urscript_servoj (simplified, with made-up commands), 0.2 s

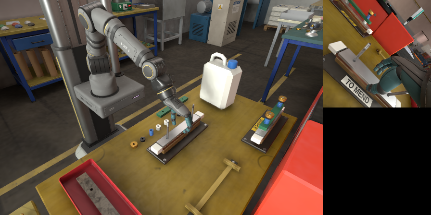R joints 27 25 29 97 -19 25 9, 585 -10 60, 1 0 -100, 100 3 1, 39, tips 12 13 105, 20 65 105, 5 65 105. Torso joints 365. Base. Camera 876 -404 497, -56 58 -59, 72 70 0
servoj([0.4753, 0.4294, 0.5040, 1.6894, -0.3299, 0.4305, 0.1517])
rq_move(131)
set_thumb([0.012, 0.013, 0.105])
set_index([0.020, 0.065, 0.105])
set_middle([0.005, 0.065, 0.105])
set_torso([0.365])
set_base([0.000, 0.000, 0.0000])

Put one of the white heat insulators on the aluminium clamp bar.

servoj([0.5432, 0.3303, 0.5673, 1.7461, -0.2474, 0.4674, 0.1031])
rq_move(129)
set_thumb([0.013, 0.012, 0.105])
set_base([0.000, 0.000, 0.0001])
